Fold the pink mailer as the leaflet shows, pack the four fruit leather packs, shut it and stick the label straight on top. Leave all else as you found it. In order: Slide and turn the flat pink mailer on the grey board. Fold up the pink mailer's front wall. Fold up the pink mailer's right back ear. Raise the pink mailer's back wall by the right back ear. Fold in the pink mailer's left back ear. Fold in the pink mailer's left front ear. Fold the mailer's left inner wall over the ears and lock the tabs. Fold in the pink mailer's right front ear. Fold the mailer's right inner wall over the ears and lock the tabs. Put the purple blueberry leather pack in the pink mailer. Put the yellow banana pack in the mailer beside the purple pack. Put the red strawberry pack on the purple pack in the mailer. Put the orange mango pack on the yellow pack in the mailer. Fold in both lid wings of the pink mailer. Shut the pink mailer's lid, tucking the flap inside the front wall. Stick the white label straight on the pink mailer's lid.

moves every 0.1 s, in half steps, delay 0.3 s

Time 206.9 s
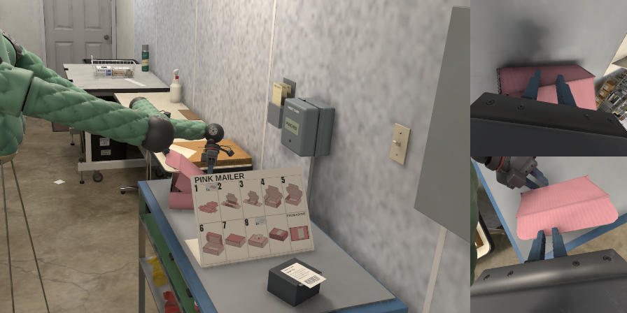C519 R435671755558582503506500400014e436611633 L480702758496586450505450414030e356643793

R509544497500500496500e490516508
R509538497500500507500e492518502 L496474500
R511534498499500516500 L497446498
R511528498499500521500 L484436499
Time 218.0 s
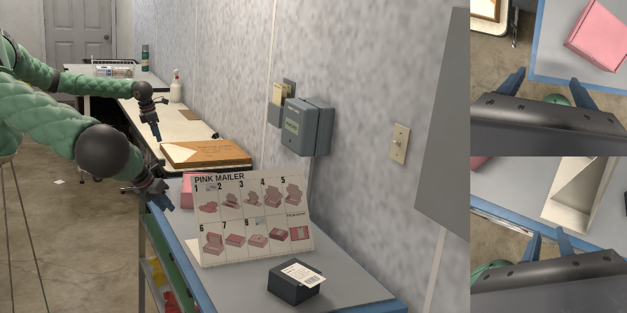C519 R450680634553580528577468446030e418582501 L416663783532594512540498408085e284613833

R582502424490478482500
R587500435490478482500
R587500435489480481500
R585496438491480480500e491486492
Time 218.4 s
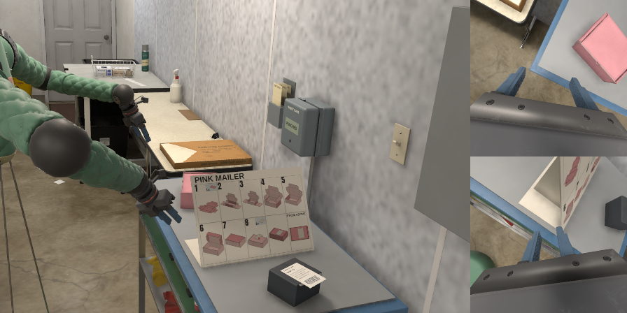C519 R461680615556575534582456463030e406576488 L407662779536590524557499418085e281613833

R583496437491480480500e494486494
R587498435491480480500e500492500
R586500436490480482500
R588500437490480482500
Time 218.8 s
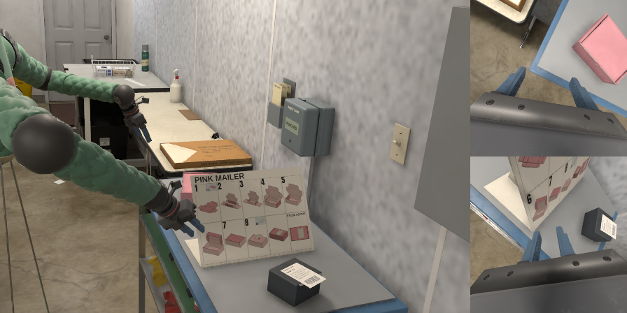C519 R481681601560570539579442480030e401573484 L407663779535590524557499418085e281613833

R584498440490480482500
R586498436490480479500
R586498436490480479500
R586498436490480482500
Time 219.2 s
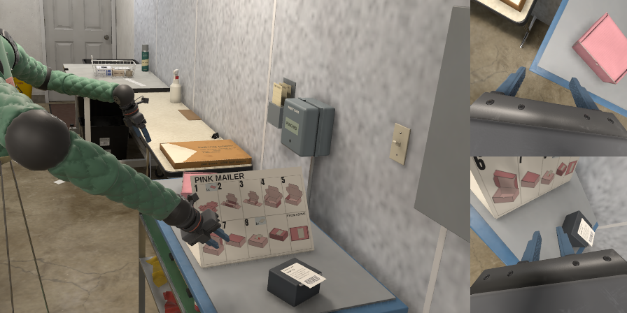C519 R501681587563564544572431497030e401572483 L407662779535590524557499418085e281613833

R584496440490480482500
R584498440491480480500
R584500440491480480500
R582500439491480480500
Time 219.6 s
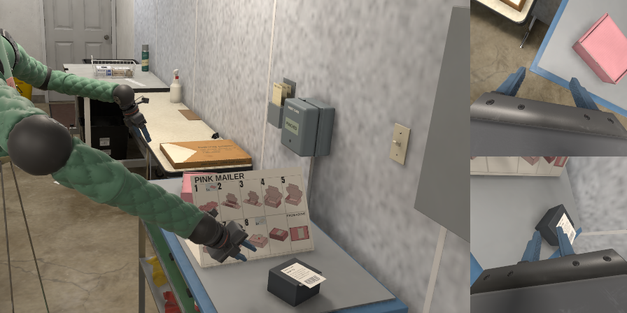C519 R520682573565558549561422513030e402577484 L407662779535590524557499418085e281613833

R582498439491480480500
R578498441490482482500
R554496461494488487500
R518496488
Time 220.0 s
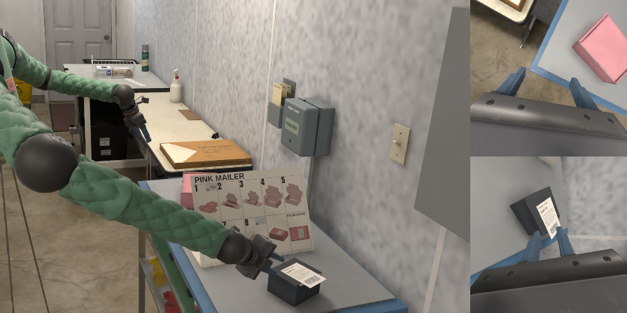C519 R539682560564553556545415528030e404589488 L407662779535590524557499418085e281613833

R500494500
hold
hold
hold
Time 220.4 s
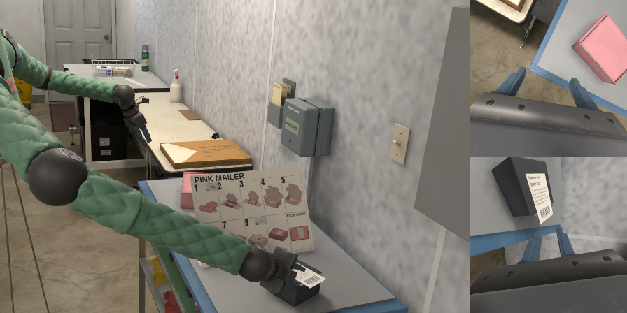C519 R549683552563550559537413534030e406593491 L408663779535591524557499418085e280613833

L499500502
R497496505 L500502504
R497496505498500499500 L497502505
hold
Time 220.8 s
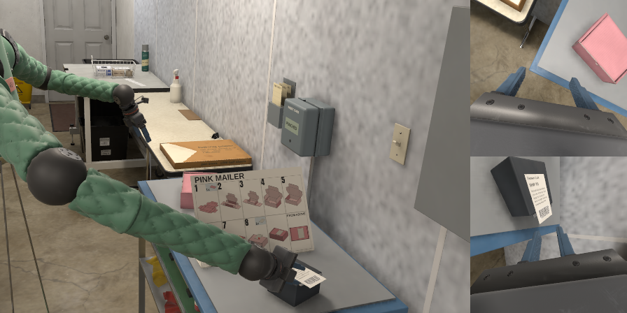C519 R549682553564550559537413533030e406593491 L407662779535590524557499418085e281613833

L496498502500500500500
hold
R498498503501500498500
R503508507507500493500
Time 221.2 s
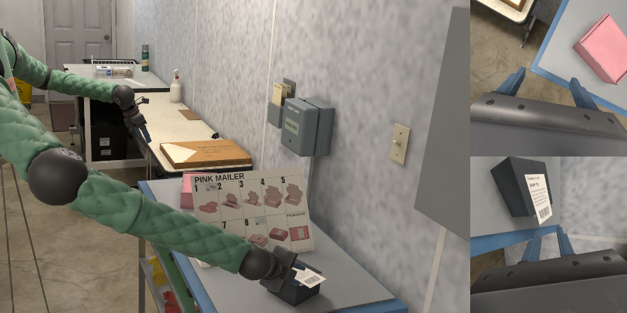C519 R549683553564550559536413534030e406593491 L407663780535591524557499418085e280613833

R506520509514500485500e499574523
R507526507519500481500e498586529
R507528507520500480500e500590538
R514536511526500471500e504608560
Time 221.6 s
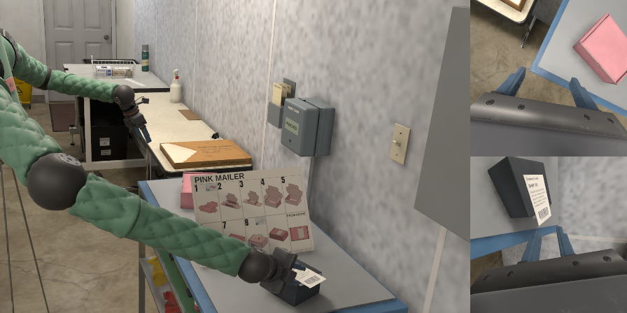C519 R550685554566543561532410530030e405601493 L407663780535591524557499418085e280613833

R520540517529500466500e510628585
R526536526525500473500
R532520532516502482500
R533504533 L497498501
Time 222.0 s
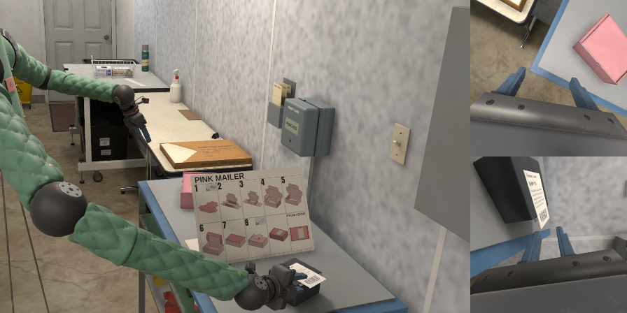C519 R554693557571518568513402512030e404622503 L407663780535591524557499418085e280613833

R525500528
R512492515
hold
hold
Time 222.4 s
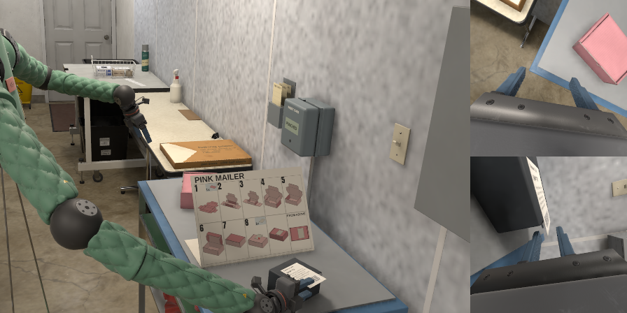C519 R561696563573507568505400505030e409631515 L408663779535591524557499418085e281613833

hold
hold
hold
hold
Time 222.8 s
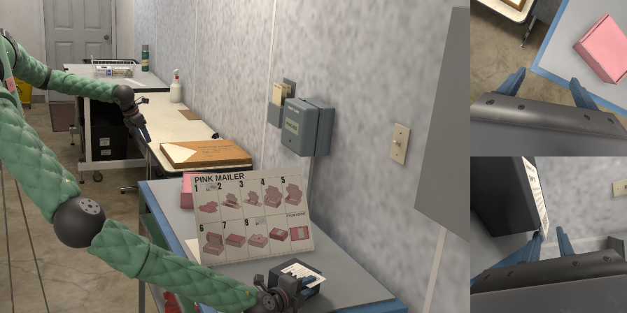C519 R561696564573507568505400505030e410631516 L407663779535591524557499418085e280613833

R497496498
hold
hold
hold
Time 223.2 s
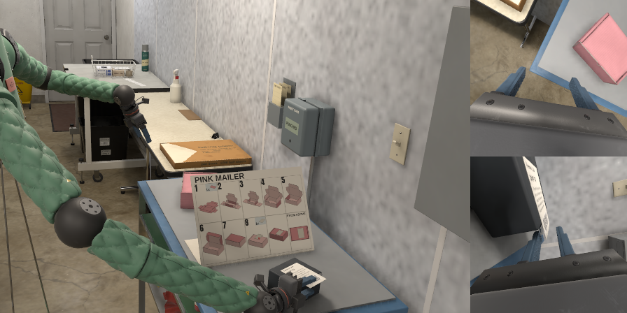C519 R561696564573507568505400505030e410631516 L408663780535591524557499418085e280613833

R497498501500500500470
hold
hold
hold
hold
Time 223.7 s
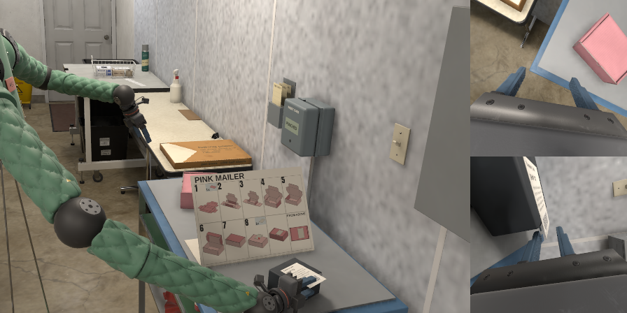C519 R561697563573507568505400505030e410631516 L407663780535591524557499418085e280613833

R496494500
R496484500
R496468500
R492448495
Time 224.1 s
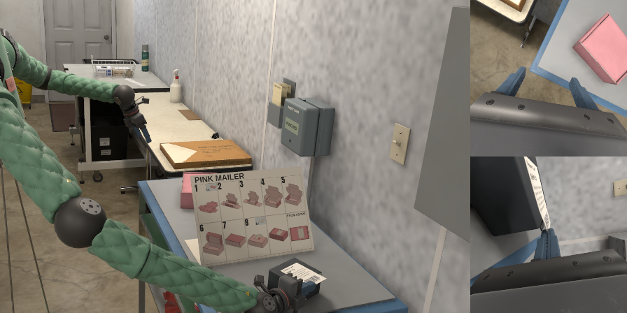C519 R561697563573507568505400505000e410631516 L408663780535591524557499418085e280613833

R486426489
R486434489
R491466496
hold
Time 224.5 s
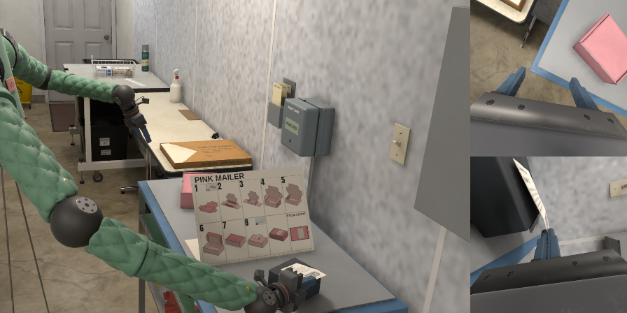C519 R560689563573507568505400505000e406626508 L408663780535591524557499418085e280613833

hold
hold
R497458501501500498500
R496424500
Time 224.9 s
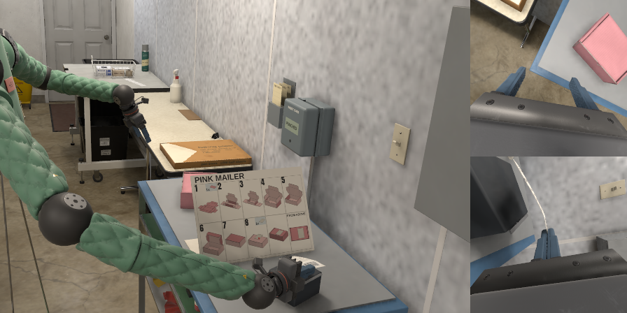C519 R559683562573507568505400505000e405624505 L407663780535591524557499418085e280613833

R495438497
R496478500
R498494503
hold
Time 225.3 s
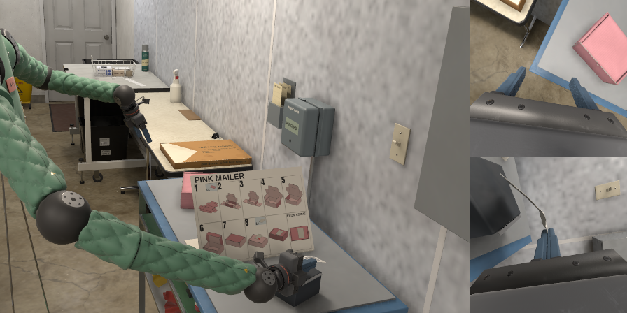C519 R559673561573507568505400505000e404620501 L408663779535591524557499418085e280613833

B500501499
B500504497
B500509494
L495498504500500500500 B500515489
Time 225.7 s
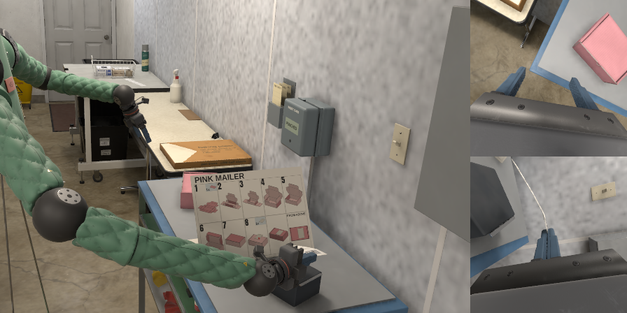C519 R559673561573507568505400505000e404620501 L408663780535591524557499418085e281613833

B501522485
B501529481
B501535476
B502540472
